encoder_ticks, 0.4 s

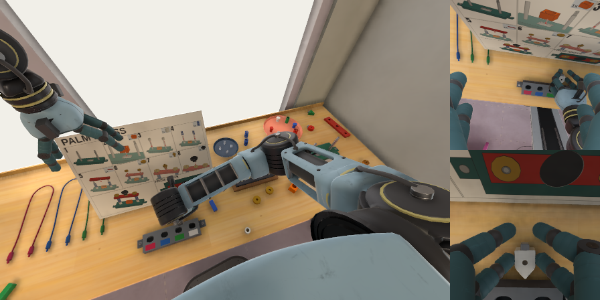R joints 57 14 -96 105 -144 90 11, 379 18 34, 34 -4 -94, -11 -99 0, 16, tips 19 -16 131, 19 15 131, -19 19 132, -19 -19 132. L joints 97 40 -79 97 -83 104 -32, 478 156 318, 0 0 -100, 0 -100 0, 112, tips 19 66 131, 19 -66 131, -19 -66 131, -19 66 131. Torso joints 740. Base. Head -25 52. Camera 122 -31 633, 56 -26 -79, -42 -91 0
2702,2213,958,3248,409,3068,2170,16,19,-16,131,19,15,131,-19,19,132,-19,-19,132,3148,2500,1148,3149,1103,3236,1688,112,19,66,131,19,-66,131,-19,-66,131,-19,66,131,740,0,0,2048,1764,2640

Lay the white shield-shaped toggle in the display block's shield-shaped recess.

2752,2313,1007,3410,490,3192,2326,18,19,-17,131,19,17,131,-19,17,131,-19,-16,131,3149,2500,1149,3148,1104,3237,1689,112,19,66,131,19,-66,131,-19,-66,131,-19,66,131,740,0,0,2048,1764,2640
